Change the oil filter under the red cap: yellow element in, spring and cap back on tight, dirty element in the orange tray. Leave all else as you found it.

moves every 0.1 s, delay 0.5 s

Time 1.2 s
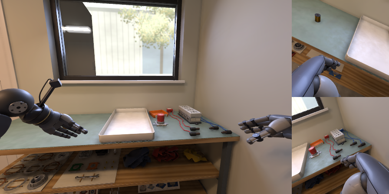C510 R585544334432558545553497584096t515488623i521606624m504606625r487607622l472604602e632587262 L435552355569566531561470427096t515512623i521394624m504394625r487393622l472396602e381571278 E492509

hold
R500499500 L500499500
R500495500e500495500 L500495500e500495500
R500490500e500491500 L500490500e500490500
R500486499e500487500 L500486499e500486500
R500483499e500483500 L500483499e500483500
R500479500e501478499 L500479500e500480501
R500475500e502474499 L500475500e501478502
R500477500e501477499 L500478500e501479501
R500479500e500479500 L500479500e500480500
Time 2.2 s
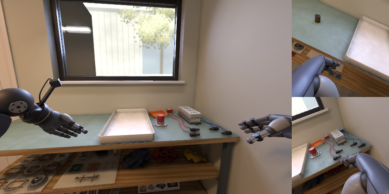C510 R585543334432558545553497584096t515488623i521606624m504606625r487607622l472604602e632587262 L435552355569566530561470427096t515512623i521394624m504394625r487393622l472396602e381571278 E492509

R500480500e500481500 L500480500e500480500
R500482500e499482500 L500482500e500481499
R500480500e500480500 L500480500e500480500
R500480500e500480500 L499479500e500480500
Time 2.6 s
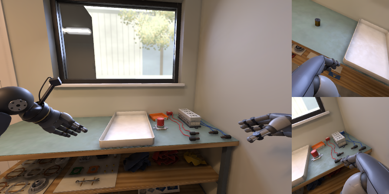C510 R585542334432558545553497584096t515488623i521606624m504606625r487607622l472604602e632585262 L435550355569566530561470427096t515512623i521394624m504394625r487393622l472396602e381570279 E492509

R500481500e500481500 L500481500e500481500
R499482500e500482500 L500482500e500482500
R500481500e500482500 L500482499e500482500
R500481499e499482501 L500481499e500481499
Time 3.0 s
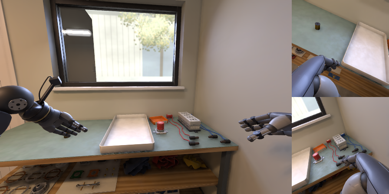C510 R585542334432558545553497584096t515488623i521606624m504606625r487607622l472604602e632585261 L435551355569566530561470427096t515512623i521394624m504394625r487393622l472396602e381570279 E492509

R500480499e499480501 L500480500e500479499
R500478500e500478500 L500478500e500478500
R500478500e500478500 L500478500e500478500
R500478500e500478500 L500478500e500479500
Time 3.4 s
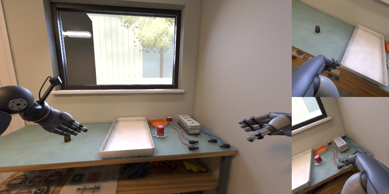C510 R585542334432558545553497584096t515488623i521606624m504606625r487607622l472604602e632585261 L435550355569566530561470427096t515512623i521394624m504394625r487393622l472396602e381570279 E492509

R500479500e500479500 L500479500e500479500
R500479500e500480500 L500480500e500480500
R500478500e500479500 L500479500e500479500
R500478500e500478500 L500478500e500478500
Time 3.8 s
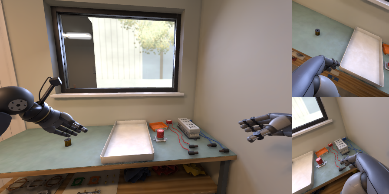C510 R585542334432558545553497584096t515488623i521606624m504606625r487607622l472604602e632585261 L435551355569566530561470427096t515512623i521394624m504394625r487393622l472396602e381570279 E492509

R500479500e500479500 L500479499e500479500
R500479500e500480500 L500479499e500479500
R500479500e500480500 L499479500e500478500
R500480499e500480500 L499479500e500479500
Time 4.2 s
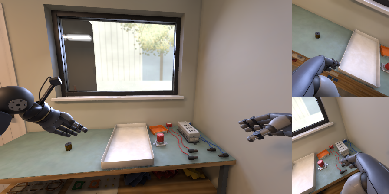C510 R585542334432558545553497584096t515488623i521606624m504606625r487607622l472604602e632585261 L435551355569566531561470427096t515512623i521394624m504394625r487393622l472396602e381570279 E492509

R500482499e500482500 L500482500e500481500
R500485500e499486501 L500485500e499484499
R500490500e497492502 L500490500e498487498
R499495500e498496501 L500495500
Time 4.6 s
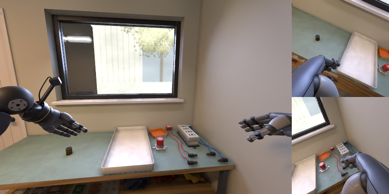C510 R585542334432558545553497584096t515488623i521606624m504606625r487607622l472604602e632585261 L435551355569566530561470427096t515512623i521394624m504394625r487393622l472396602e381570279 E492509

hold
hold
hold
hold
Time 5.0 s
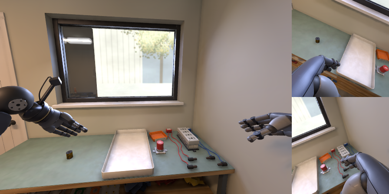C510 R585542334432558545553497584096t515488623i521606624m504606625r487607622l472604602e632586262 L435551355569566530561470427096t515512623i521394624m504394625r487393622l472396602e381570279 E492509

hold
hold
Ri501500500r500492501l500499501
Ri502500500m501500500r500462496l502480507
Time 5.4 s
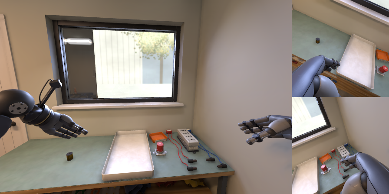C510 R585544334432558545553497584096t515488623i521606624m504606625r487607622l472604602e632588262 L435553355569566530561470427096t515512623i521394624m504394625r487393622l472396602e380571278 E492509

Rm502500500r502437471l505448498
Ri502500500m502500500r502445450l507437471
Rr502472451l505457452
Rr501495472
Rl500500481
Rr500501497
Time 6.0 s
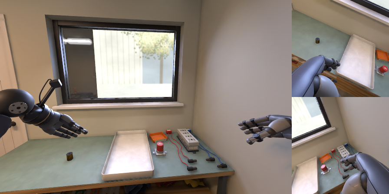C510 R585544334432558545553497584096t515488623i522605624m504606625r487594623l472600605e632587262 L435553355569566530561470427096t515512623i521394624m504394625r487393622l472396602e380571278 E492509

Rr500500498 Lm500501500
Rl501500499 Li498500500m500515500r500508501l500501501
Li496500500m500547485r500538496l502520507
Li495500500m501555465r502563471l505552498
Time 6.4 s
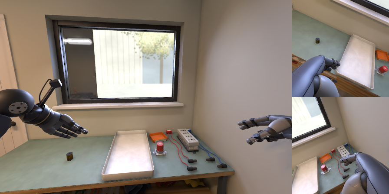C510 R585544334432558545553497584096t515488623i524605624m506606625r490540570l478538565e632587262 L435552355569566530561470427096t515512623i521394624m504394625r487393622l472396602e380571278 E492509

Lm502543453r502555450l507563471
Li498500500m502519463r502528451l505543452
Lr501506472
Ll500500481
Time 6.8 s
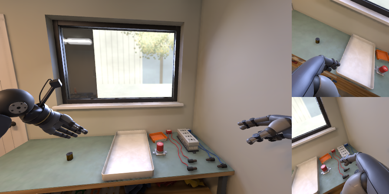C510 R585544334432558545553497584096t515488623i524605624m506606625r490540567l478539560e632587262 L435552355569566530561470427096t515512623i521394624m504397625r487395622l472396602e380571278 E492509

Lr500499497
Lr500500498
R498499501500500502500 Ll501500499
R495498502500499504500 Lr500500499
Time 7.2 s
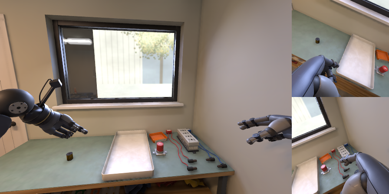C510 R585544334432558545553497584096t515488623i524605624m506606625r490540566l479539560e632587262 L435552355569566530561470427072t515512623i516396624m506455581r489460577l479461579e380571278 E492509

R492498504501498507500
R488497506501498510500
R484495507500497513500
R481494507500496516500e498504503
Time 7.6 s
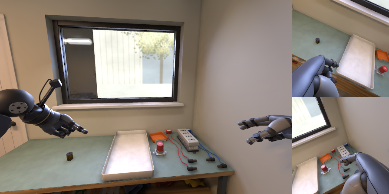C510 R585544334432558545553497584096t515488623i524605624m506606625r490540566l479539560e632587262 L435552355569566530561470427072t515512623i516395624m506457575r490460567l478461560e380571278 E492509

R479493508500495520500e497507503
R477491508499494523500e496508505
R475489508497493525500e495508508
R474487508496493529500e494508508
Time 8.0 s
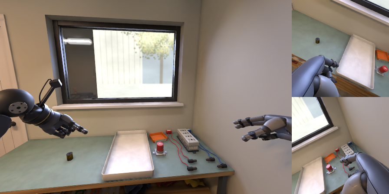C510 R581542336425550544552502586096t515488623i524605624m506606625r490540566l479539560e631588263 L435552355569566531561470427072t515512623i516395624m506457575r490460566l479461560e380571278 E492509

R474486508494492532500e494509507
R474484507492490534500e493510509
R476482506490489537500e492510510
R479481506487488540500e492510509
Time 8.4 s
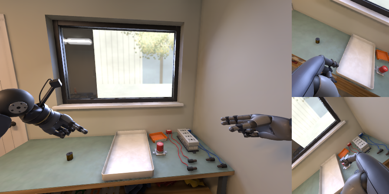C510 R571538339411526537542516589096t515488623i524605624m506606625r490540566l479539560e630591265 L435552355569566531561470427072t515512623i516395624m506457575r490460566l479461560e380571278 E492509

R482480507484486542500e491509511
R485480507481484544500e490509512
R489482509477482546500e490509511
R492484511474479547500e490508512
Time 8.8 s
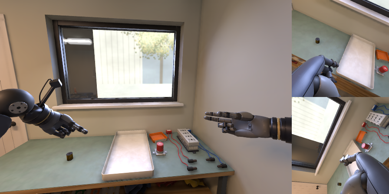C510 R559530342404484525517539590096t515488623i524605624m506606625r490540566l479539560e627594268 L435552355569566531561470427072t515512623i516395624m506457575r490460566l479461560e380571278 E492509

R495487513472477547500e490505513
R496492515470475547500e490505512
R497497518469473547500e490504512
R497502520468472546500
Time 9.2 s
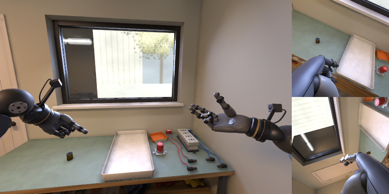C510 R552519345427433517467555577096t515488623i524605624m506606625r490540566l479539560e624598273 L435552355569566531561470427072t515512623i516395624m506457575r490460566l479461560e380571278 E492509

R496508523467472545500
R493513524467472545500e491501513
R491519524467472545500e492498512
R488523523467473544500e492497512
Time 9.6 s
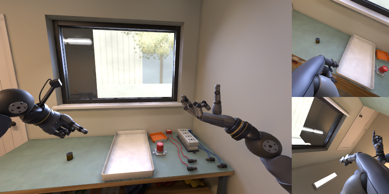C510 R551513351479409536412534534096t515488623i524605624m506606625r490540566l479539560e619600278 L435552355569566530561470427072t515512623i516395624m506457575r490460566l479461560e380571278 E492509

R486528523468475544500e492497512
R484532522468477543500e493496511
R483535519468480542500e492496511
R482538516468484541500e492495511
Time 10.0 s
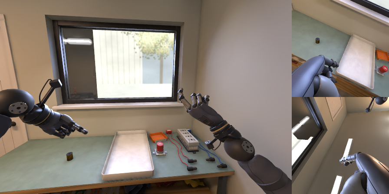C510 R550517363512436576405471491096t515488623i524605624m506606625r490540566l479539560e615601284 L435552355569566531561470427072t515512623i516395624m506457575r490460566l479461560e380571278 E492509

R481541513469487540500e492495511
R481542510471491538500e492494511
R483543507472495535500e493494510
R485542504473498533500e492494510
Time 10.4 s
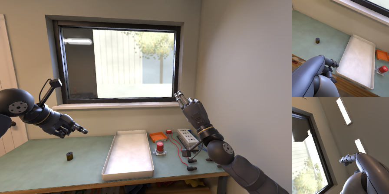C510 R544531374503488599451413491096t515488623i524605624m506606625r490540566l479539560e611600290 L435552355569566531561470427072t515512623i516395624m506457575r490460566l479461560e381571278 E492509

R487542501474501530500e493494509
R489541499476504527500e493493509
R491539496478506524500e494494508
R494537494480508521500e494494508
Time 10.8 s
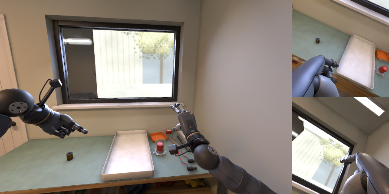C510 R535551381477528593508405530096t515488623i524605624m506606625r490540566l479539560e608598294 L435552355569566531561470427072t515512623i516395624m506457575r490460566l479461560e381571278 E492509

R496534492482509519500e494494507
R498531492484510516500e495495506
R500528491485510513500e495495506
R501524491487510510500e496494506
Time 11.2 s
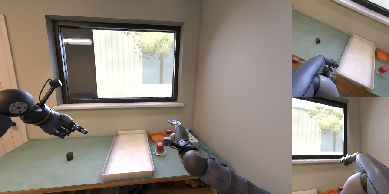C510 R528571381460547579547437561096t515488623i524605624m506606625r490540566l479539560e605596298 L435553355569566530561470427072t515512623i516395624m506457575r490460566l479461560e380571278 E492509

R502521491490509508500e496497504
R502517492492508506500e498497503
R502514493493507505500e497497503
R502510494494506504500e497497503
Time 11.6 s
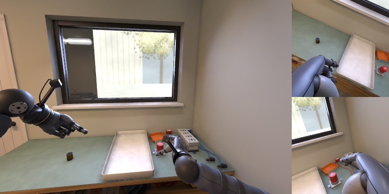C510 R526587377454554571570472566096t515488623i524605624m506606625r490540566l479539560e602594301 L435553355569566530561470427072t515512623i516395624m506457575r490460566l479461560e380571278 E492509

R502508495496504502500e498498502
R501505498498503501500e500500501
R501502499e499499501
hold
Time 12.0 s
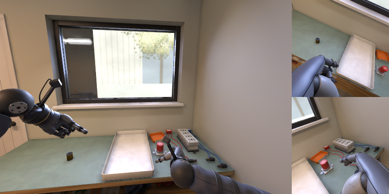C510 R527596373456559568581493558096t515488623i524605624m506606625r490540566l479539560e601592303 L435552355569566530561470427072t515512623i516395624m506457575r490460566l479461560e381571278 E492509

hold
hold
B503500494
B509500479
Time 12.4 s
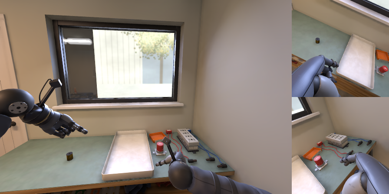C510 R528600372459561567585500553096t515488623i524605624m506606625r490540566l479539560e600591304 L435552355569566531561470427072t515512623i516395624m506457575r490460566l479461560e381571278 E492509

R501501501 L501500502 B516499461
R503502503 B520499451
B519499456
L502500501 B513500470
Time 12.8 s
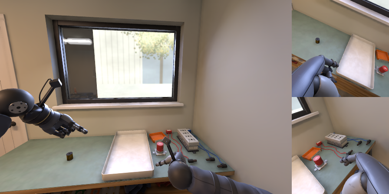C510 R528600371459561567585500552096t515488623i524605624m506606625r490540566l479539560e600591304 L435552355569566531561470427072t515512623i516395624m506457575r490460566l479461560e380571278 E492509

B506500488
R496496495 L495497493 B507500499
B515500502
L499502502 B526500501
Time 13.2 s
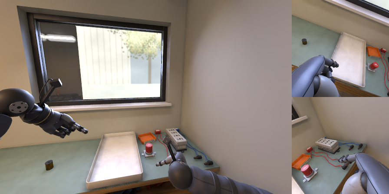C510 R528600371459562567585500552096t515488623i524605624m506606625r490540566l479539560e599591304 L435552355569566530561470427072t515512623i516395624m506457575r490460566l479461560e380571275 E492509

B536500500
B545500500
B551500500
B557500500
